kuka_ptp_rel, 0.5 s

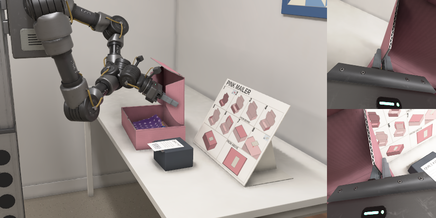R joints 12 -4 -46 102 84 -43 -25, 550 -151 958, 80 -30 -52, -35 -94 -1, 6. L joints 71 8 -141 100 77 -102 -109, 562 125 958, 83 22 -52, 26 -97 1, 5. Torso joints 869. Base. Camera -32 -1623 1412, 33 90 -29, 94 -34 1

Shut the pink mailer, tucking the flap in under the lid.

R: PTP_REL {A1 -4.42, A2 2.57, A3 3.83, A4 5.89, A5 -10.57, A6 -2.15, A7 -0.34}
R: GRIP(39.9)
L: PTP_REL {A1 0.02, A2 4.98, A3 1.42, A4 4.96, A5 -5.74, A6 7.89, A7 0.18}
L: GRIP(40.0)
